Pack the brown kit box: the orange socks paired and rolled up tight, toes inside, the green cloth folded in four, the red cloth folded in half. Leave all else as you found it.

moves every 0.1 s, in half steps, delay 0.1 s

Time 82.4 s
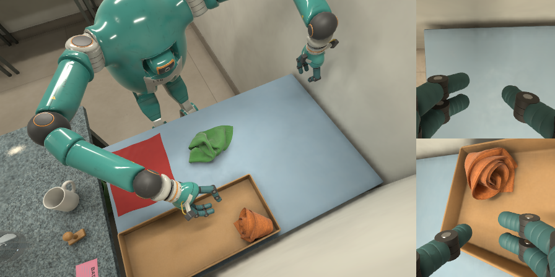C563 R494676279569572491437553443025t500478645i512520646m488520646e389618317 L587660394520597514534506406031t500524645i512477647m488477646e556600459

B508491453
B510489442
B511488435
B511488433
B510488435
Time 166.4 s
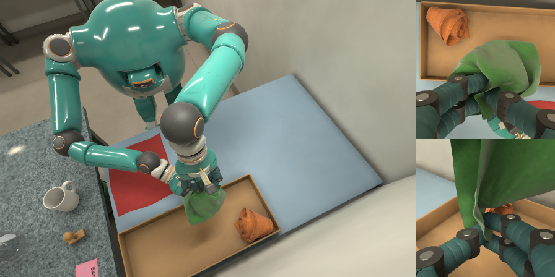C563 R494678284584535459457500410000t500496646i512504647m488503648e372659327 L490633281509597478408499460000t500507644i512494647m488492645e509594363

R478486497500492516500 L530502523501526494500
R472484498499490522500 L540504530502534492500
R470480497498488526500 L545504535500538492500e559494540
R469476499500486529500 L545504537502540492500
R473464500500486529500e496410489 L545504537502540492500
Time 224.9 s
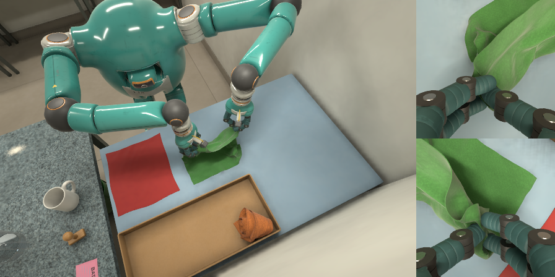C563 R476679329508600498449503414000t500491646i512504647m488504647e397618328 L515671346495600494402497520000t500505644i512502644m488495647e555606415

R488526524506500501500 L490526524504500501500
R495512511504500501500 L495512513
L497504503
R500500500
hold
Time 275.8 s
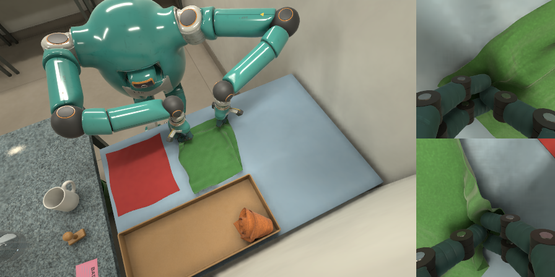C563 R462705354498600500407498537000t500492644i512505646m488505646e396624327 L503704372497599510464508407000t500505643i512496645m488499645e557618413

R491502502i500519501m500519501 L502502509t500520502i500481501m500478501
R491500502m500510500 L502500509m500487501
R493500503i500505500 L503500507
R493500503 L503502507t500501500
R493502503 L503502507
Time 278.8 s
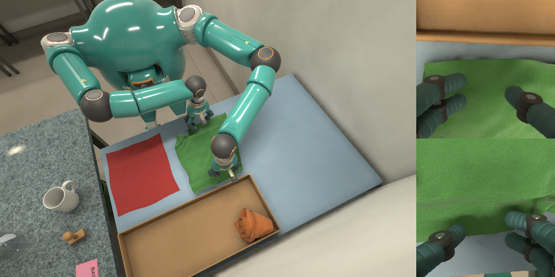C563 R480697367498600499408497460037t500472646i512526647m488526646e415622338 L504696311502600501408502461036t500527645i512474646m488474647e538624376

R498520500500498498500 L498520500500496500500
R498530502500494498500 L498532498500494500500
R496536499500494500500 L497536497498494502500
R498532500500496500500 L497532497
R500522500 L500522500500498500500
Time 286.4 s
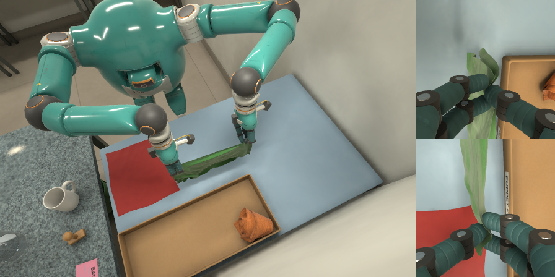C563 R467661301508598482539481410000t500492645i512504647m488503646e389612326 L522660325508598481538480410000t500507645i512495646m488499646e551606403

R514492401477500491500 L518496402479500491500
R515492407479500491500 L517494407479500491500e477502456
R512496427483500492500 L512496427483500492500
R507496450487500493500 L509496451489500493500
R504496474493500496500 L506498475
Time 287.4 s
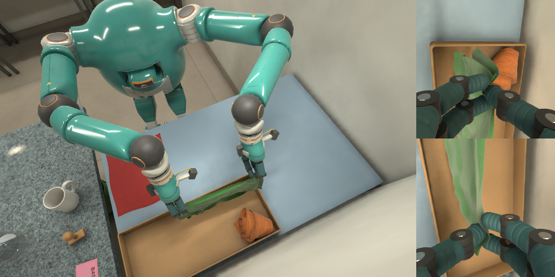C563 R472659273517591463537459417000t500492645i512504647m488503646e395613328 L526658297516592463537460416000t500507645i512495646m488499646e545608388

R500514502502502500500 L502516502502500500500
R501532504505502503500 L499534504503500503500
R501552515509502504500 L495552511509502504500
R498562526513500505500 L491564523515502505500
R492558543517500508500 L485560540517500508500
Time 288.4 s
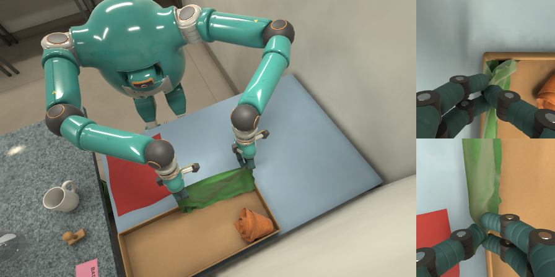C563 R468679290507598483539482410000t500492645i512504647m488503646e394622326 L522678314508598484539482410000t500507645i512495646m488499646e548614392

R509538570523500509500 L507540569523500509500
R507540569521502509500 L509538570523500509500e513502525
R503540566521500509500 L503538566523500509500
R500538562519500508500 L498536561519500508500
R493538556517500508500 L493538558515500507500
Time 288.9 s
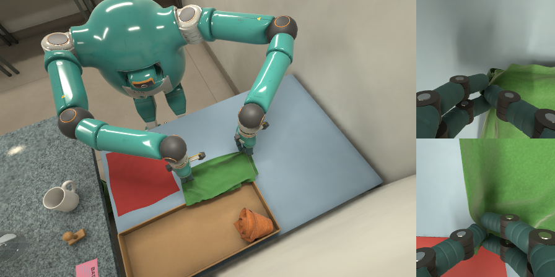C563 R469690310498600504540504408000t500492645i512504647m488503646e398629328 L523689333498600504540504408000t500508645i512495646m488499646e552616399

R488536553513500505500 L488536553513500505500
R484536552511500505500 L484536552511500505500
R483534549509500504500 L483534549509500504500
R484532545509500504500 L484532545509500504500
R487530538 L485530540507500504500
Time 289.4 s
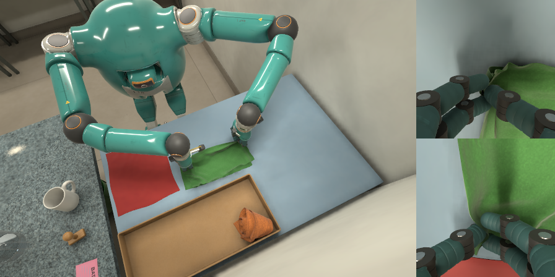C563 R466700325493599516539517410000t500492645i512504647m488503646e396636328 L519699348493599516540517410000t500508645i512495646m488499646e554619404

R490524526504500501500 L490522526
R495516515 L494514517
R496508507 L496508507
hold
hold
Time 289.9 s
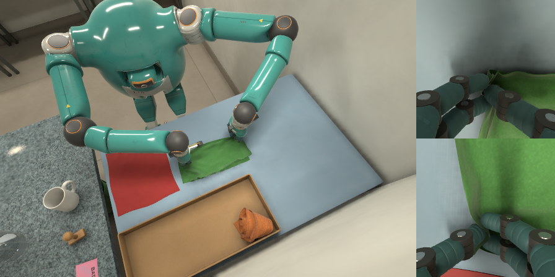C563 R464705332492598519539520410000t500492645i512504647m488503646e394640327 L517704355492598519539520410000t500508645i512495646m488499646e555620406

hold
Rt500513493i500490494m500491495 Lt500487493i500510495m500507495
R500500502t500500498i500503498m500504499 Lt500501498i500497499m500493499
Rt500486500i500517500m500518500 L500500500t500517500i500482500m500478501
R497500503t500480502i500521501m500521501 Lt500523501i500479501m500479501
Rt500481502i500520501m500520501 L500498500t500521501i500479501m500477501
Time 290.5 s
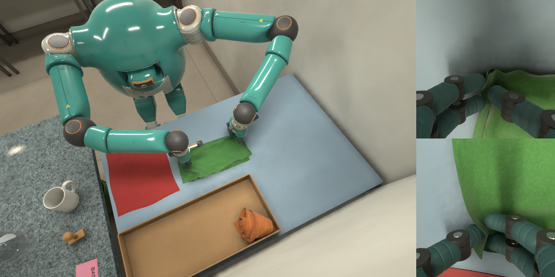C563 R463705332492598519539520410009t500486644i512512646m488512646e394640327 L517704355492598519539520410011t500515645i512487646m488488646e555620406

R499498504t500490501i500511501m500511501 Li500488500m500487500
R499500504t500497500i500508501m500508501 L500500500t500507501
R497500503m500506501 L500500502t500505501i500498500
R496502507i500505500
R493502511 L497500503
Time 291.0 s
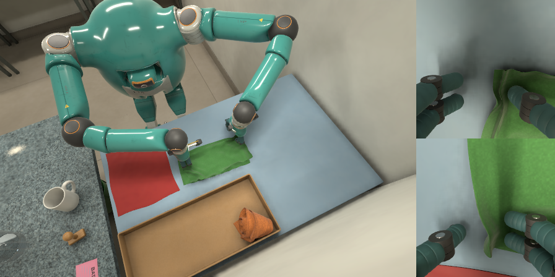C563 R463704333492598519539520410037t500472646i512526647m488526647e393640327 L516704355492598519539520410042t500531645i512471647m488471646e555620406

R493500513 L497498505
R493496515500498500500i500501500 L497494505
R495478511496498499500i500499500 L497478503496500499500t500500501
R495460503493500496500i500497500m500499500 L498462502493504496500t500498500
R485454493491500496500m500498500 L494458492490516498500t500497500
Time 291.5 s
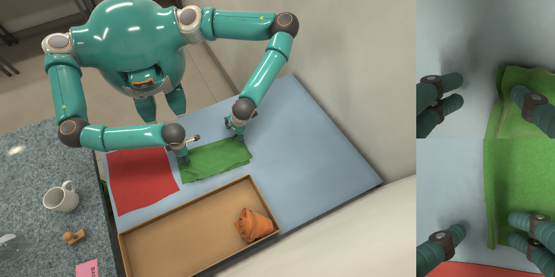C563 R461701336493598516540518410040t500472646i512529647m488529647e391639326 L516700356493598517539518410045t500533646i512471647m488471646e556619408

R471462483491500496500 L487466483490530500500
R455472473493500496500m500498500 L480480473492550500500e492492473
R442482468495500497500e436478483 L473494465496564501500e486500460
R434488467494500499500 L472500463495570503500e485508456
R434488467492500498500 L472500463495572503500e486510460
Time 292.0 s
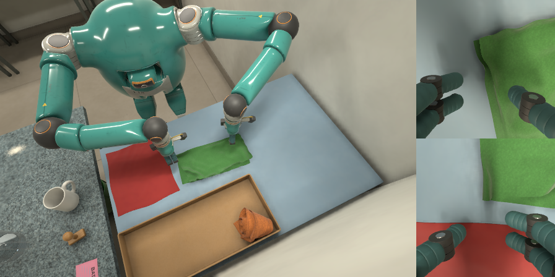C563 R450693330497600509540509409037t500472646i512527646m488527647e379632322 L511694350498599511498511401042t500530646i512471647m488471646e554616404

R434488467492500498500 L472500463493572503500e483508459
R434486465495500497500 L472500463493570503500
R434488467495500497500 L472502463495570503500
R434492467494500499500 L471504465495570503500
R436488467494500499500 L473500463493570503500
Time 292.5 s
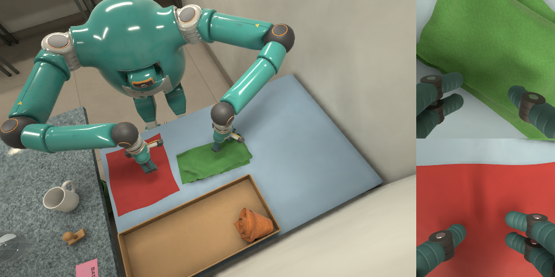C563 R432690320499600502540502409037t500472646i512527646m488527647e359628321 L503695340501600505436505423042t500530646i512471647m488471646e550619393

R439488470494500499500 L475500466493568503500
R452490475494500499500 L480500473495552503500
R467494482 L486500482498534502500
R483498492 L494502492498518502500
R497500497500500500500
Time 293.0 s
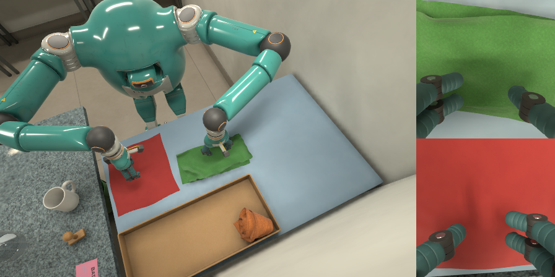C563 R419687313501600498540498409037t500472646i512527646m488527647e345625323 L497695332501600500408501462042t500530646i512471647m488471646e546621387

R502500500 L502500500500500500500
hold
hold
hold
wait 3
L497510497500502500500
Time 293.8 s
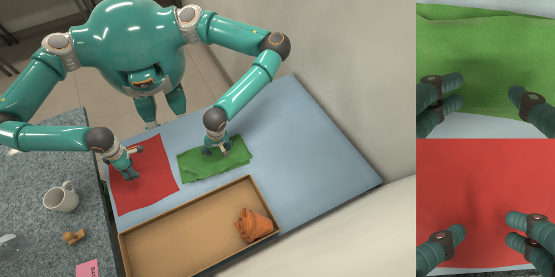C563 R419687313501600498540498409037t500472646i512527646m488527647e344625323 L498695332500600500407500463042t500530646i512471647m488471646e546621387

L491522494500504500500e491504486
L488534491500508500500
R500498500 L485540486500508500500
L488536491500506500500
L495528495
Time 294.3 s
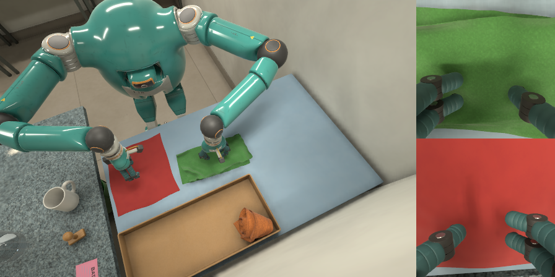C563 R419687313501600498540497409037t500472646i512527646m488527647e344625323 L495702330500600500405501468042t500530646i512471647m488471646e544624384

L498516498
L500510500
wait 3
L500506502t500501500
L500508502
hold
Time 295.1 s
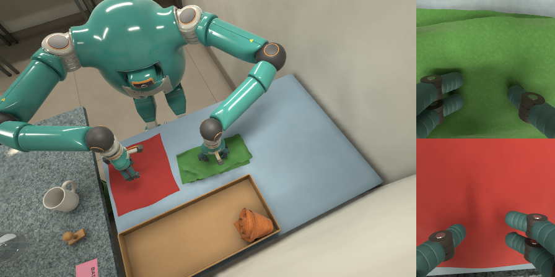C563 R419687313501600498540497409037t500472646i512527646m488527647e344625323 L494705329500600499405500468041t500529645i512471647m488471646e544626382

Lt500501500
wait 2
Lt500496500i500505500m500505500
L502508500
Li500505500
Lt500496500i500505500m500504500
Li500505500m500504500
L502508502t500496500i500505500m500504500
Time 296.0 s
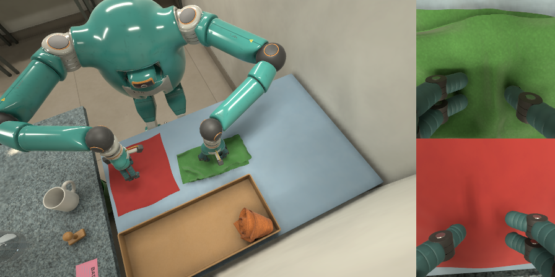C563 R419687314501600498540497409037t500472646i512527646m488527647e344625323 L494705329500600499405500468033t500526645i512476646m488476646e543626382

Li500505500m500504500
Lt500497500i500504500m500504500
Lt500497500i500504500m500504500
Lt500497501i500504501m500504501
Lt500497501i500504501m500504501
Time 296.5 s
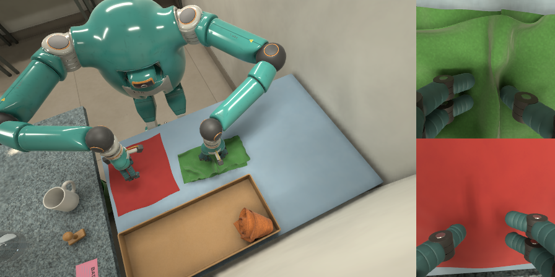C563 R419687313501600498540497409037t500472646i512527646m488527647e344625323 L494705329500600499405500468023t500522645i512482646m488481646e543626382

Lt500497501i500504500m500504500
Lt500496500i500506500m500505500
Lt500496500i500506500m500505500
Lt500496500i500505500m500505500
Lt500496500i500505500m500505500
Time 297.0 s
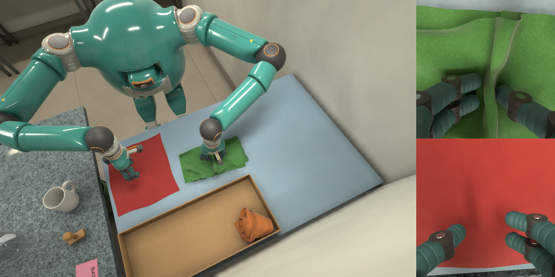C563 R419687313501600498540497409037t500472646i512527646m488527647e344625323 L494705329500600499405500468012t500517645i512489647m488488647e543626382

Lt500496500i500505500m500505500
Lt500496500i500505500m500505500
Lt500496501i500505500m500505500
Lt500496500i500506500m500505500
Lt500501500i500501499m500506500
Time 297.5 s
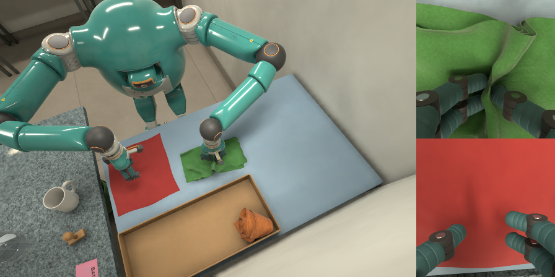C563 R419687314501600498540497409037t500472646i512527646m488527647e344625323 L494705329500600499405500468002t500513645i512494647m488494647e543626382

L502508502t500496498i500504498m500503498
Lt500489496i500509496m500508496
Lt500483493i500513494m500511494
Lt500482492i500515493m500513493
hold
Lm500513494
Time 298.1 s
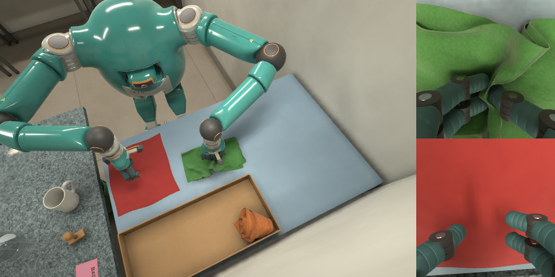C563 R419687313501600498540497409037t500472646i512527646m488527647e344625323 L494705329500600500405500468000t500510645i512495647m488496646e544626382

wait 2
L500464500
L500434500
L500450500
L500484502
hold
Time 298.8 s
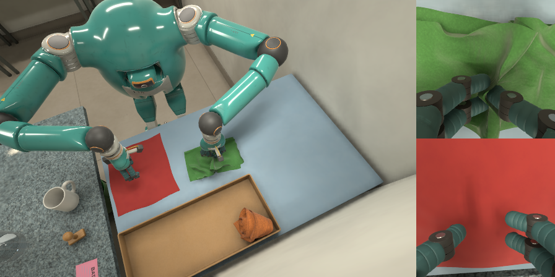C563 R419687313501600498540497409037t500472646i512527646m488527647e344625323 L494696330500600500405500468000t500510645i512496646m488497646e544622384

hold
L500498500
L500486500500496500500
L500472500500490500500
L500450500500484500500
L500434500500478500500
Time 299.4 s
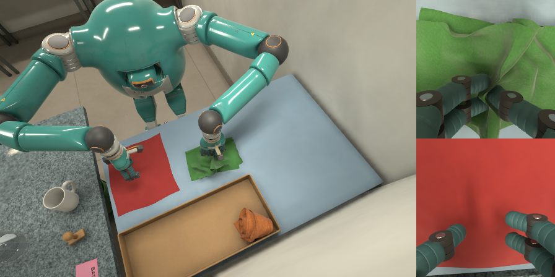C563 R419687313501600498540497409037t500472646i512527646m488527647e344625323 L494693330501600500406500465000t500510645i512496646m488497646e544621384

L498426498502474500500
L497428497502470500500
L488444491500460500500e489470493
L479460483500450500500e480472481
L470474477500442500500e474482471
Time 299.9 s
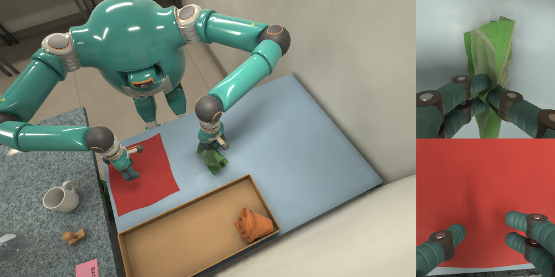C563 R419687313501600498540498409037t500472646i512527646m488527647e344625323 L493675329500600500420500441000t500509645i512496646m488497646e543613384

L465484474500438500500
L463486471498434498500
L463486471498434498500
L463486473498434500500
L463486473498434502500
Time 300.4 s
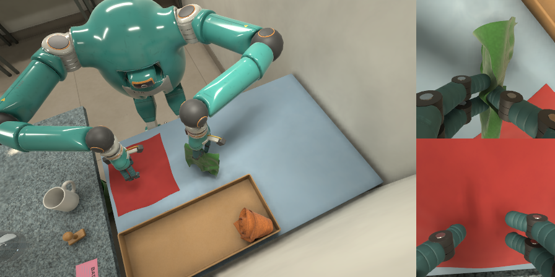C563 R419687313501600498540498409037t500472646i512527646m488527647e344625323 L484669321501600501466501406000t500509645i512496646m488497646e535609376

L463486473498434500500
L463488473498434500500
L467494474498440500500
L475502476496452499500
L486510482494470499500e484492490
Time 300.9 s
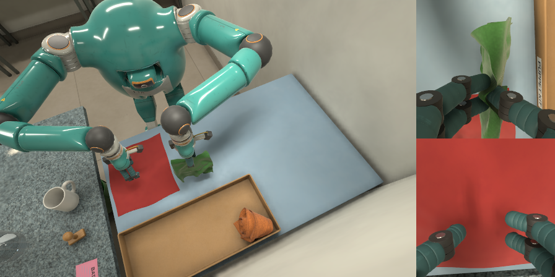C563 R419687313501600498540498409037t500472646i512527646m488527647e344625323 L474666314500600500526500403000t500509645i512496646m488497646e526607368

L494514488494486499500e491498494
L501510496e498502498
hold
hold
R500498500 L500496500
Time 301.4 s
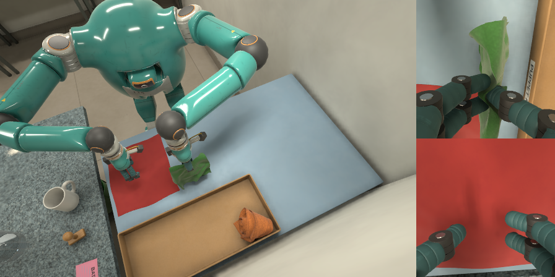C563 R419687314501600498540498409037t500472646i512527646m488527647e344626323 L472669311501600497540497408000t500509645i512496646m488497646e524607367

hold
hold
hold
L500500500500498500500
hold
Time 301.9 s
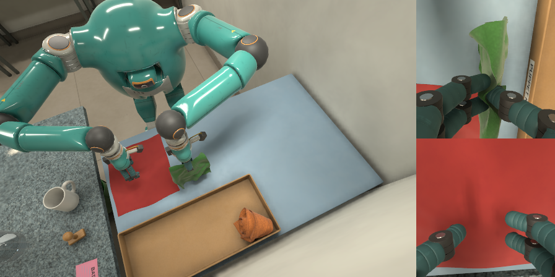C563 R419687313501600498540497409037t500472646i512527646m488527647e344626323 L472668311501600497540497408000t500509645i512496646m488497646e524607367

L504504491498500500500
L512506476495500497500
L520512457491500496500
L528516439485500493500
L530518433479498491500
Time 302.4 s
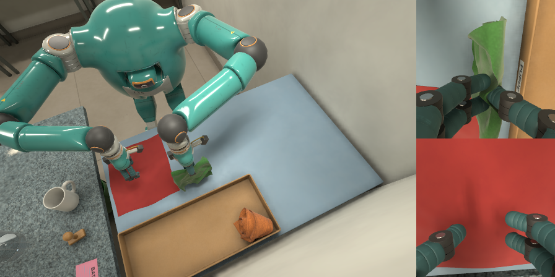C563 R419687314501600498540497409037t500472646i512527646m488527647e344626323 L474670306503600493540492409000t500509645i512496646m488497646e523608366

L528518439476500490500
L524520448472500488500
L520520455469500485500
L518520459467500484500
L519520461466500486500
